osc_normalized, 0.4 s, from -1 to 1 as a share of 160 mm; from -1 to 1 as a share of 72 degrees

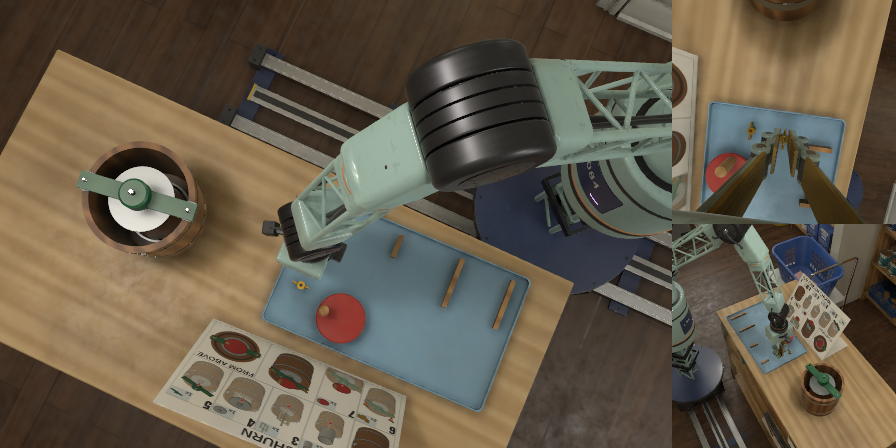R 713 -83 57, 1 0 -100, -70 -71 0, 15. Base. Camera 738 70 1506, -6 -13 -99, -93 37 1

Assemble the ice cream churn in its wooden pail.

[0.140, -0.099, 0.510, 0.002, -0.001, 0.045, 1.00, 0.000, 0.000, 0.000]
